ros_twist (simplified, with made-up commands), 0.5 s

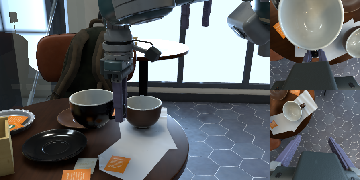R 293 38 990, 0 0 -100, 0 -100 0, 80. L 284 313 801, -1 -1 -100, 49 -87 0, 15. Camera -203 704 1089, 70 -63 -34, -67 -75 0

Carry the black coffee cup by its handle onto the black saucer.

right_twist: {linear: {x: 0.000, y: 0.000, z: 0.000}, angular: {x: 0.00, y: 0.00, z: 0.00}}
right_gripper: {position: 0.080}
left_twist: {linear: {x: 0.085, y: 0.135, z: -0.001}, angular: {x: 0.00, y: -0.01, z: 0.00}}
left_gripper: {position: 0.001}
